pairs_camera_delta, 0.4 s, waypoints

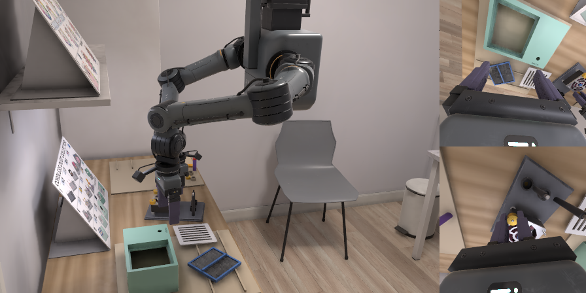R -167 172 1639, -3 93 36, 59 31 -75, 22. L -148 186 1205, -3 93 36, -41 -34 85, 94. Base. Camera 1653, 2 -93 -36

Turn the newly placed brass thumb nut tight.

R: position x=+0 y=-1 z=+0 rotation rx=-0.1 ry=+3.3 rz=+1.3 grip=+15 | L: position x=+0 y=+0 z=+0 | base forward=+0 left=+0 turn_left=+0.0
